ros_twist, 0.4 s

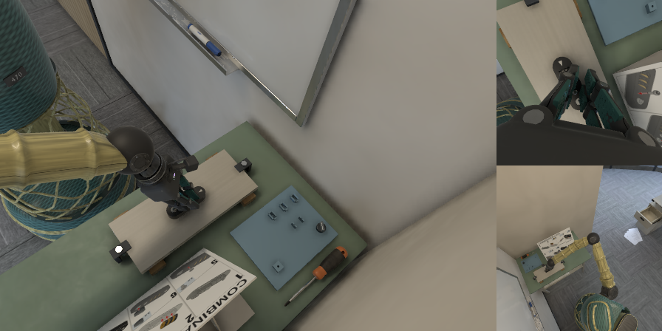R 755 -41 869, 33 18 -93, 49 -87 0, 14. Base. Camera 971 -269 1595, -17 46 -87, 87 49 10

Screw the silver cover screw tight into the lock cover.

twist: {linear: {x: -0.016, y: 0.014, z: 0.001}, angular: {x: -0.02, y: -0.01, z: 1.41}}
gripper: {position: 0.014}
cmd_vel: {linear: {x: 0.000, y: 0.000}, angular: {z: 0.000}}
